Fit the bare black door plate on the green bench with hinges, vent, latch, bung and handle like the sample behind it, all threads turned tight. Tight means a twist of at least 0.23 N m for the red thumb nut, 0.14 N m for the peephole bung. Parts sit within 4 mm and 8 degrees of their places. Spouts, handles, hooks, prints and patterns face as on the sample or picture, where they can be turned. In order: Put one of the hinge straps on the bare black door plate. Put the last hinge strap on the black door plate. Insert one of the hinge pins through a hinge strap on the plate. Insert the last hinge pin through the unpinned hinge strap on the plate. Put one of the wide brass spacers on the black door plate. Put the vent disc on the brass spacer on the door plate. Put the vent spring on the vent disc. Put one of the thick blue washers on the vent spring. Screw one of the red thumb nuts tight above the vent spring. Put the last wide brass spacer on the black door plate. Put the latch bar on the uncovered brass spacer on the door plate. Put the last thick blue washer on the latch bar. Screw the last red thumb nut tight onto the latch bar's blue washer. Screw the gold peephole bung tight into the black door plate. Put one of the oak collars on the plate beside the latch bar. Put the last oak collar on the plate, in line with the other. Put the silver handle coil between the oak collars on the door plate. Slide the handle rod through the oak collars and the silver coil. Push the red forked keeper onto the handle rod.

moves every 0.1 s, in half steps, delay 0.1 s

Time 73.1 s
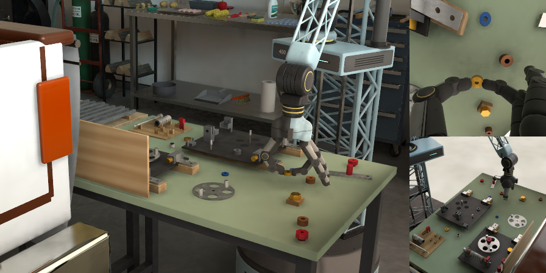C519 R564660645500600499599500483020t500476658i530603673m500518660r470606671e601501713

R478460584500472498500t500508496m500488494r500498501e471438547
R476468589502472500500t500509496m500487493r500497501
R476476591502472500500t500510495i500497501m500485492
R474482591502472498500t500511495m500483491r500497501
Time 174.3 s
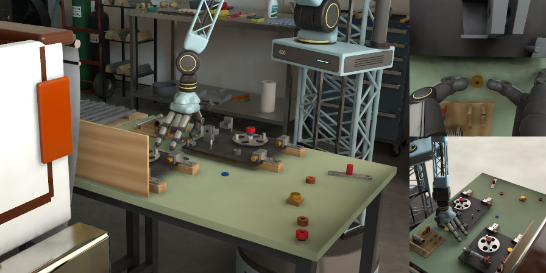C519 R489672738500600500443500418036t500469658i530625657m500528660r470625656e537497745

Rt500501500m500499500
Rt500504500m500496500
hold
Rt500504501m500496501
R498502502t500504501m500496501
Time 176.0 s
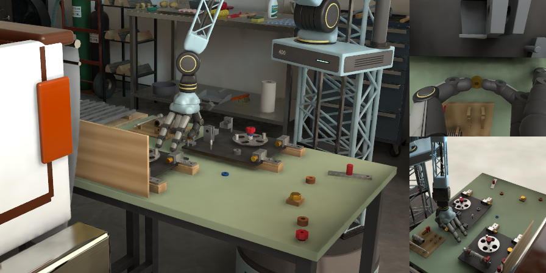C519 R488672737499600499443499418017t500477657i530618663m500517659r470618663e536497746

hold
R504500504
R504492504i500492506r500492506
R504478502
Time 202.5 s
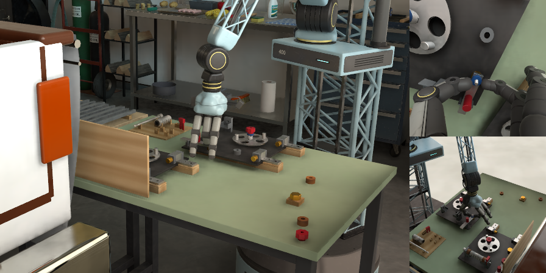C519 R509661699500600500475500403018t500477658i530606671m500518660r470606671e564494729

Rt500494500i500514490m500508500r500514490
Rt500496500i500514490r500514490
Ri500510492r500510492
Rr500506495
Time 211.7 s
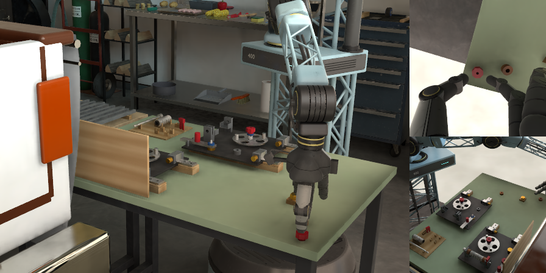C519 R563659562500600500531499595038t500468676i530619662m500529678r470622659e561551671

Ri500506494
R500500500
Ri500507494
hold
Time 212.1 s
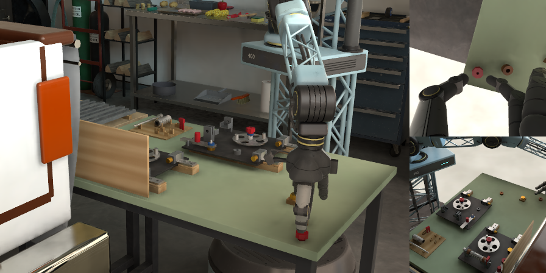C519 R563659562500600500531500595038t500468676i530619662m500529678r470622659e561551671

Ri500503497
Ri500503497
R500504500500494500500
R500510502500488500500i500505496
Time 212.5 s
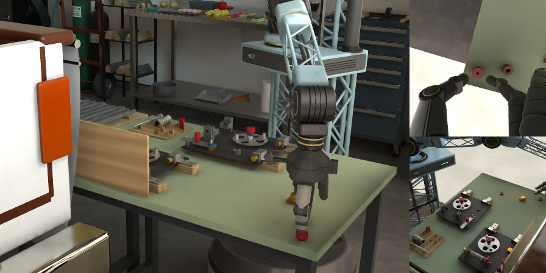C519 R563659562500600500528500596038t500468676i530621660m500529678r470622659e561551671

R500518502500486500500
R500522502500486500500
R500526500i500501499
R500526500498496500500
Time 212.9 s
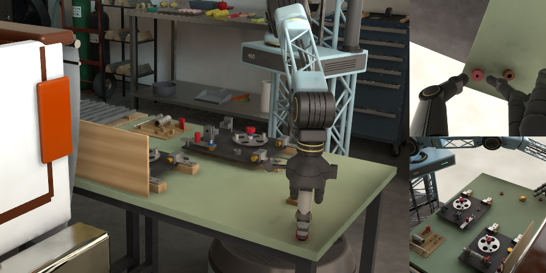C519 R562665562500600500520500598038t500468676i530625657m500529678r470622659e561555671

R500520502
R500512502500500500500
hold
hold
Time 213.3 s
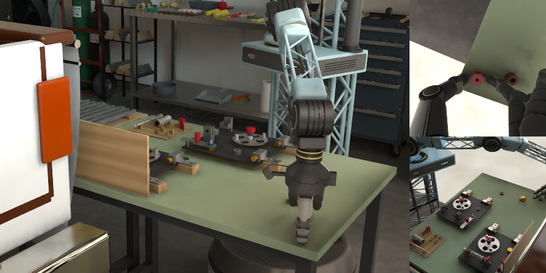C519 R563667562500600500520500598038t500468676i530625657m500529678r470622659e561556670

Rt500501500m500499500r500502498
Rt500504500m500495500
hold
Rt500504500m500495500r500503497
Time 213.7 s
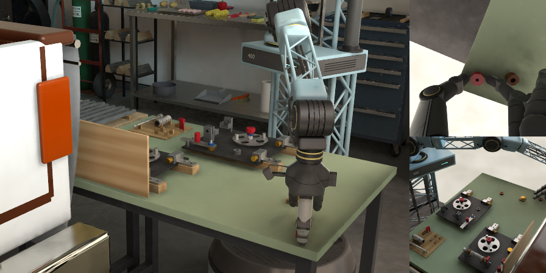C519 R563667562500600500520500598032t500470676i530625657m500526678r470621660e561556671

Rt500504500m500495500
Rt500504500m500495500
Rt500504500m500495500
Rt500503499i500498501m500495498r500503497
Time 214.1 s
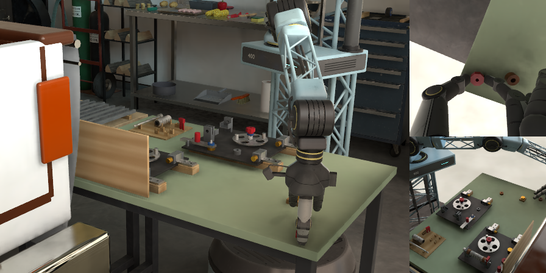C519 R563667562500600500520500598026t500473676i530625657m500523679r470621660e561556671

Rt500507498i500495505m500488496r500499500
Rt500511496i500493506m500483493r500496504
Ri500492506r500494505
Rt500512496i500492506m500482493r500494504
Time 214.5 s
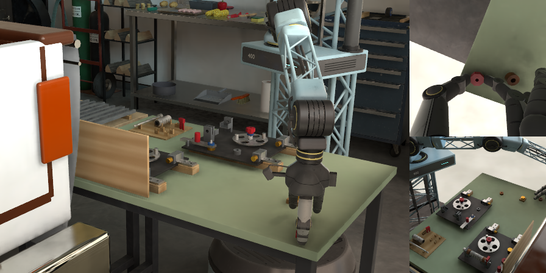C519 R563667562500600500520500598024t500474675i530618663m500521678r470616665e561556671

Ri500492506r500494504
Ri500492505r500495504
Ri500492505r500493504
Ri500492505r500493504
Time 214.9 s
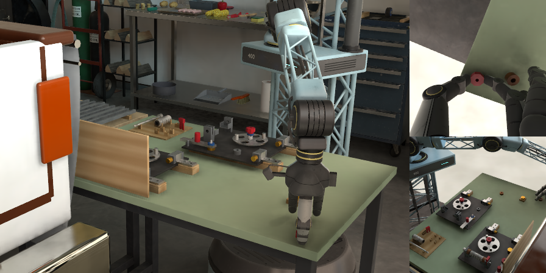C519 R563667562500600500520500598024t500474675i530608669m500521678r470609670e561556671

R500496500i500492505r500495503
R500490500i500492505r500495503
R498476504
R496464510500502500500
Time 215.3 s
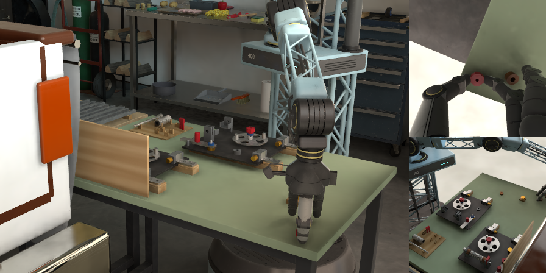C519 R562665562500600500520500598024t500474675i530599675m500521678r470602674e561554671

R489456528500506500500
R483454548500508500500e479400524
R474456565500510500500e477388531
R470464577502512498500
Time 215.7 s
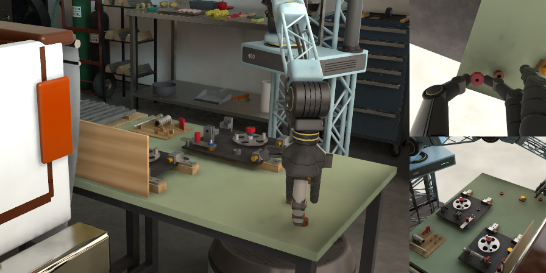C519 R559656571500600499525501597024t500474675i530598675m500521678r470600674e556534676

R466472585502514498500
R464478591502516500500
R466480597502516500500
R464484597502514500500
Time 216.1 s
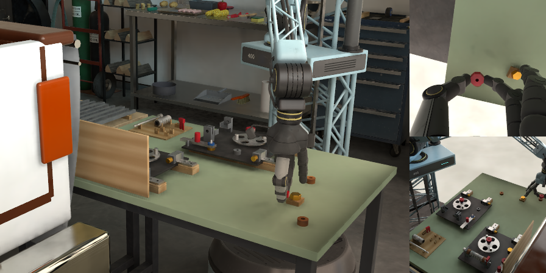C519 R552650591500600499536501593024t500474675i530598675m500521678r470600674e550513686

R462488595502514500500e483430546
R462490597502516498500e485436546
R466490597502516498500
R462492597502516500500
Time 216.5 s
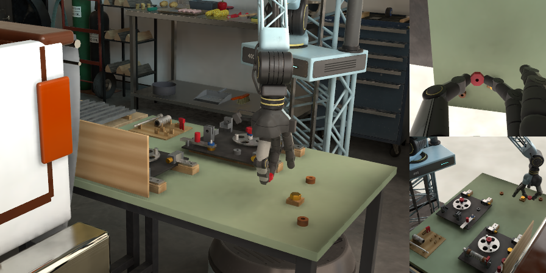C519 R543648612501600499547501588024t500474675i530598675m500521678r470600674e546498696

R464492595502514500500
R464494595502514500500
R464496597502516500500
R464496597502516500500e489460542
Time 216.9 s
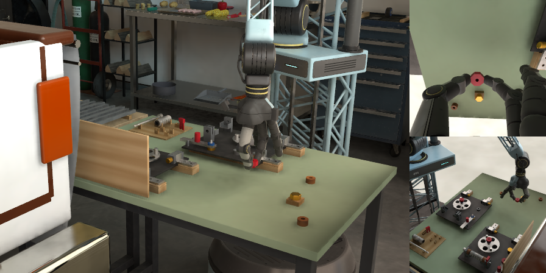C519 R535647633500600499557501582024t500474675i530598675m500521678r470600674e542487706

R464496597502514500500e489462542
R464498597502514500500e487466542
R464498597502516498500e485468542
R464498595502516498500
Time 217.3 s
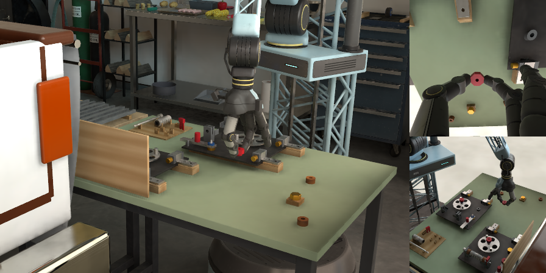C519 R527646654500600499566500575024t500474675i530598675m500521678r470600674e540479716

R462500595502516500500
R464502597502514500500
R464504597500514500500
R464504597500516500500
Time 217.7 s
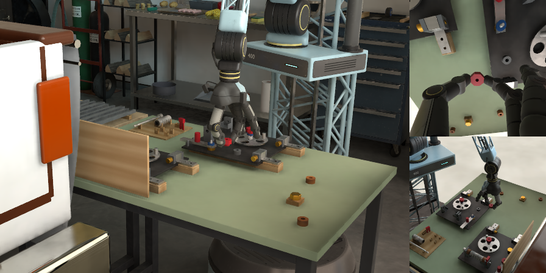C519 R519647675500600499574500567024t500474675i530598675m500521678r470600674e535473725

R464506595502516500500
R466508591502514500500
R470508575502512500500e485492524
R479508558502510500500
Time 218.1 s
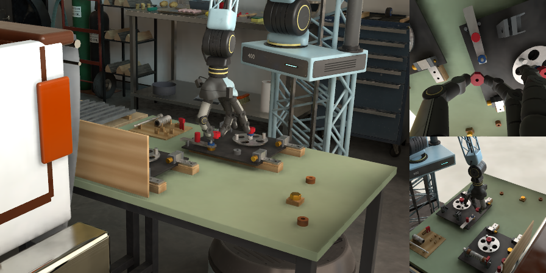C519 R511648694500600499581500559024t500474675i530598675m500521678r470600674e530471733

R489506534
R494504516
hold
R500500500
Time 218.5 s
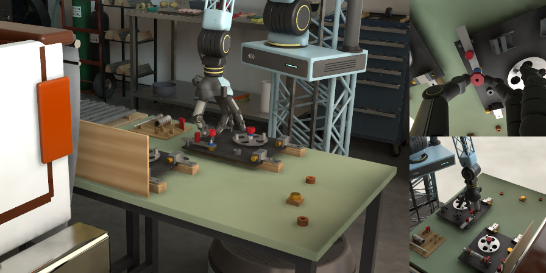C519 R510649699500600500582500557024t500474675i530598675m500521678r470600674e528471734

hold
hold
hold
R500504500
R500508500
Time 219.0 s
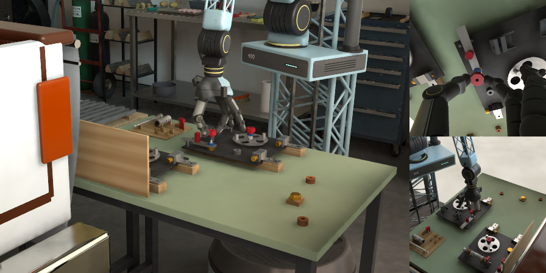C519 R510650699500600500582500557024t500474675i530598675m500521678r470600674e528471734

R500510500502502500500
R500512500
R500514498
R500512500
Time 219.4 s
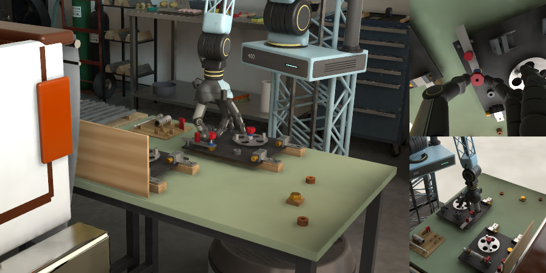C519 R510653699500600501583499556024t500474675i530598675m500521678r470600674e528473731

R500510502
R500510502498500500500
R500508500
R498504500
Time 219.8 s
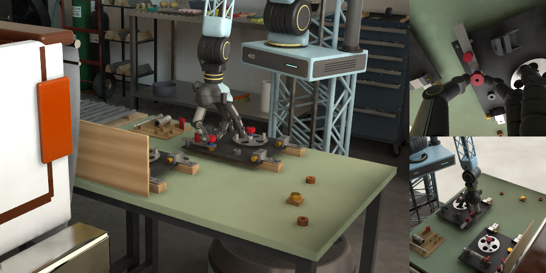C519 R510654699500600500583500556024t500474675i530598675m500521678r470600674e526474730

hold
hold
R500502500500526500500
R500502500500554500500
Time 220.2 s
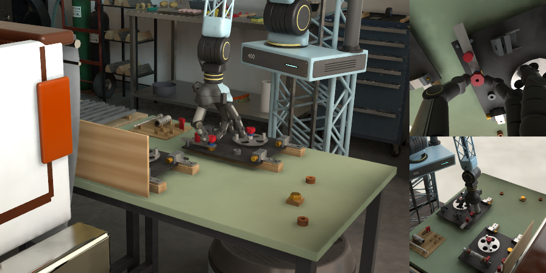C519 R510654699500600500587500550024t500474675i530598675m500521678r470600674e527474730

R498504500500578500500
R498504500500594500500
R498502500500602500500e533502475
R498502500500602500500
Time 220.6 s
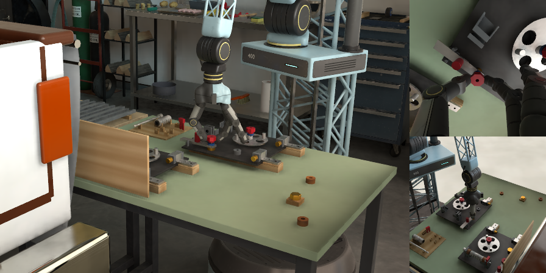C519 R509655699501600500599499486024t500474675i530598675m500521678r470600674e532474726

R500502502500602502500
R498502502500602500500
R498502502500602500500
R498502502502602500500
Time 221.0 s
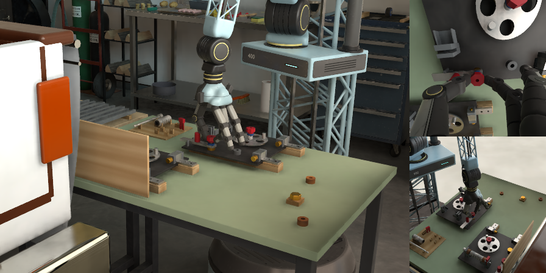C519 R509655699500600499562499421024t500475675i530598675m500522678r470600674e538475722

R500502502502602500500e541508467
R500504502500602500500
R500504502500602500500e539512469
R500502502500602500500
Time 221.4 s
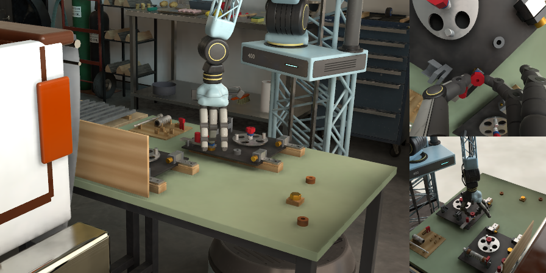C519 R509655699500600500490500401024t500475675i530598675m500522678r470600674e546476716

R500502500500602500500
R500502502500602500500e547518465
R500502502500602500500
R502504500502602500500
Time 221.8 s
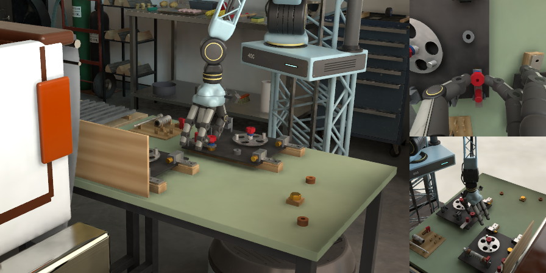C519 R509655699500600499423500436024t500475675i530598675m500522678r470600674e556479709

R502502500500598498500
R502502500500594500500e543522471
R500502500500582500500
R502502500500568500500
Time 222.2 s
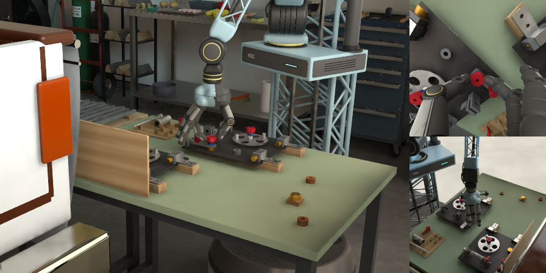C519 R509655699500600500400500499024t500475675i530598675m500522678r470600674e564483704

R500502500500542500500
R500502500500516500500
hold
hold
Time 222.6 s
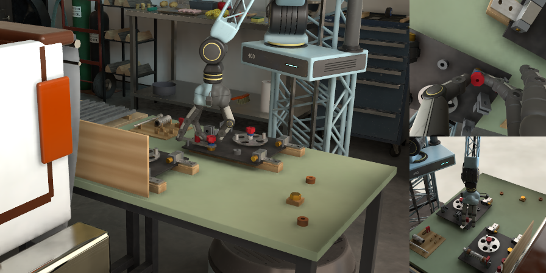C519 R509655699500600500402500518024t500475675i530598675m500521677r470600674e566484703

Rt500506498m500489497
Rt500501500m500498500
Rt500499500m500501500
hold
Rt500499500m500501500
Rt500499500m500501500
Rt500496500m500504500
Rt500493500i500512493m500507500r500511493
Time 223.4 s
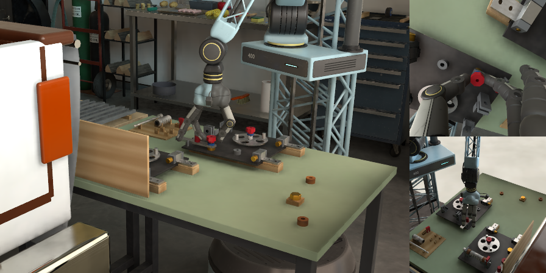C519 R509655699500600500402500518031t500471675i530598675m500525678r470601674e566484703

Ri500515491r500517488
Rt500497500i500515490r500518487
R500500500500490500500i500513491r500514489e504502498
R500500500500468500500t500501500i500512490r500509493
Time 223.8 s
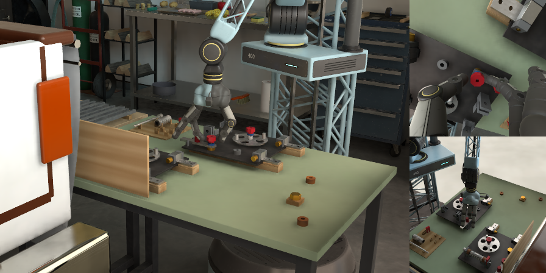C519 R509655699500600500401500512040t500467675i530617664m500530678r470620661e566485702

R500500498500442500500i500509492r500506496
R498498500500424500500i500506495
R498498500500412500500r500501499e465482523
R500500500500406500500
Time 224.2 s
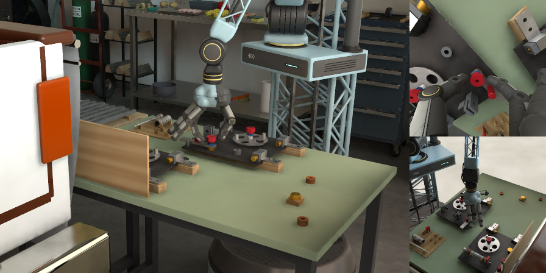C519 R509655699500600500408500462040t500467675i530625657m500531678r470623659e560481706

R500500500500404500500r500502498
R500498500500404500500r500504497
R500498500500402500500e461486527
R500500500500400500500r500502498
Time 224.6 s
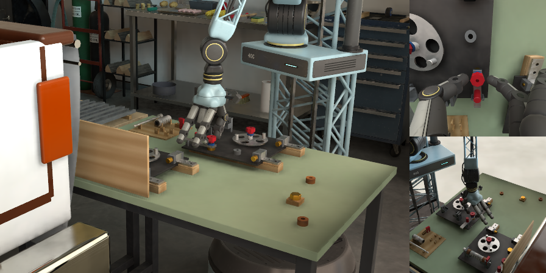C519 R509655699500600500467500406040t500467675i530625657m500531678r470624657e551478713

R500500500500400500500
R500498500500400500500
R502498500500400500500e467492525
R500500500500400500500
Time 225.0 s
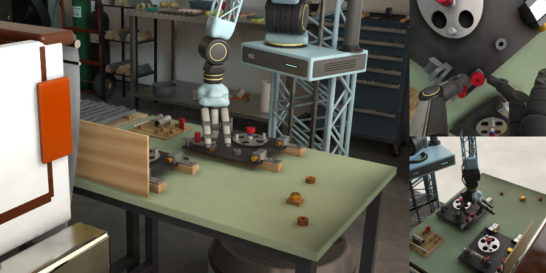C519 R509655699500600500533500406040t500467675i530625657m500531678r470625657e542475719

R500500500500400498500
R500498500500400498500
R500498500500402500500
R500500500500402500500t500499501e476498517
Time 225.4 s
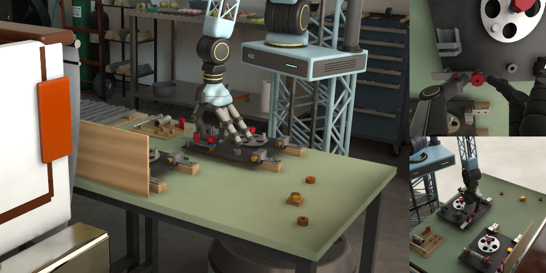C519 R509654699500600500590500455038t500469675i530625657m500531678r470625657e535474724

R498500500500400500500t500498501
R500500500500400500500
R502498502500404500500
R502500502500418500500
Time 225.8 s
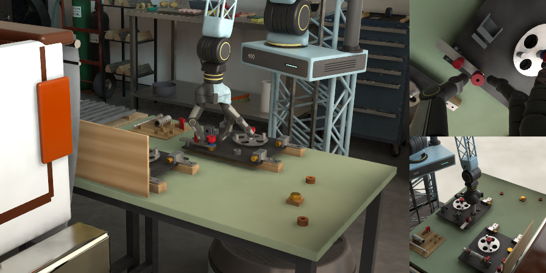C519 R509654699500600500596500530040t500467676i530625657m500531678r470625657e529474728

R500500500500436500500e484500514
R500500500500466498500
R500500500500490498500
hold
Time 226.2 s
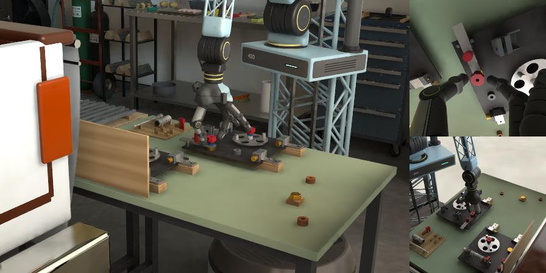C519 R509654699500600500582499557040t500467676i530625657m500531678r470625657e526474731

Rt500502500m500499500
Rt500505500m500495500
Rt500509500m500492500
Rt500505500m500490500
Rt500505500m500496500
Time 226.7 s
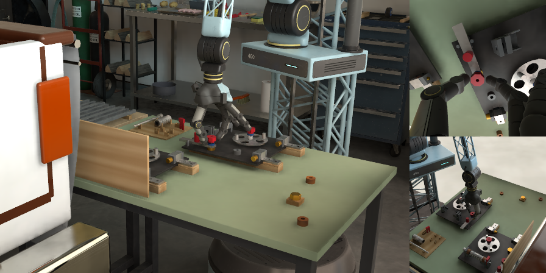C519 R509654699501600500582499557029t500473676i530625657m500525678r470625657e526474731

Rt500501500m500501500
Rt500505499i500499501m500494498r500498502
Rt500509497i500495504m500487496r500493506
R500500500500504500500t500512496i500491507m500482494
R500498500500526500500i500492507r500492506
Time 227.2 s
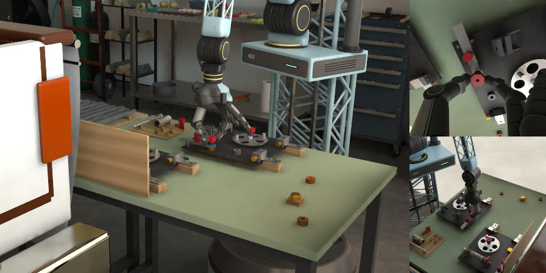C519 R509654699501600500583499556025t500474676i530621660m500522678r470621660e526474731

R500498500500552500500t500512496i500492506m500483494r500492506e520498484
R500500500500576502500i500492506r500492506
R500498500500592502500i500492505r500492505
R500498500500600500500i500492505r500492505
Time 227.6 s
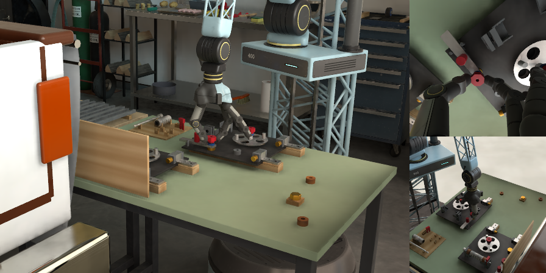C519 R509655699500600500599500515024t500475676i530611668m500522678r470612667e531474727

R500500500500600500500i500492505r500492505
R500498500500600500500i500492505r500492505
R500498500500600500500r500492504e533502477
R498500500500600500500
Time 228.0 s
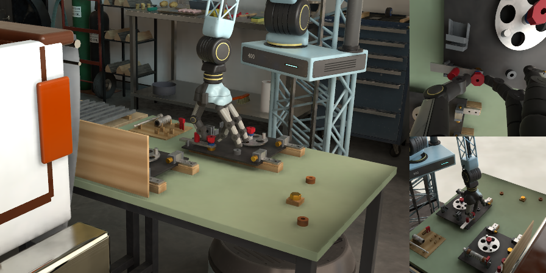C519 R509655699500600500581500441024t500475676i530602673m500522678r470602673e537475722

R500498500500600500500
R500498500500600500500r500496502e541506475
R500500500500600500500
R500498500500600500500
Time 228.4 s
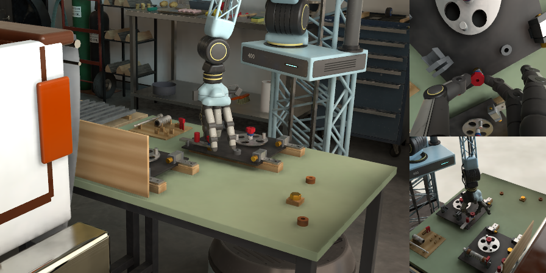C519 R509655699500600500517500402024t500475676i530600675m500522678r470596676e545476717

R498498502500600500500
R500500502502600500500e551514465
R500498500502598500500
R500498500500598500500e549518467
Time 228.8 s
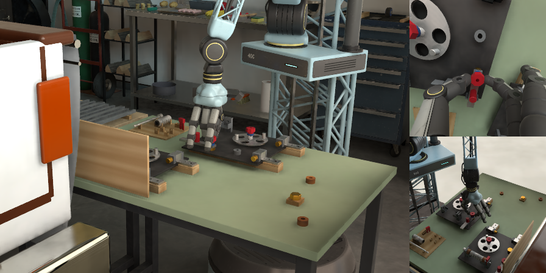C519 R509655699500600500444500417024t500475676i530600675m500522678r470595677e554479711

R500500502500596500500
R500500502500594500500
R500498502500592500500e543520473
R500498502500582500500
